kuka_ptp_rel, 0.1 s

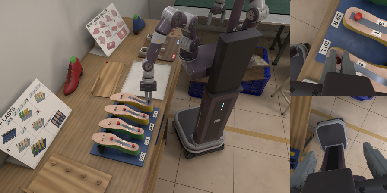R joints -11 -19 35 109 0 55 11, 320 -135 1111, 0 0 -100, 0 -100 0, 94. L joints 118 14 32 100 -43 23 84, -188 527 989, -36 10 -93, 27 96 0, 13. Torso joints 744. Base. Camera -981 711 1946, 65 -13 -75, -25 -97 -4

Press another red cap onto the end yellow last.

L: PTP_REL {A1 -0.06, A2 0.01, A3 0.04, A4 -0.02, A5 -0.05, A6 0.00, A7 0.10}
L: GRIP(0.1)
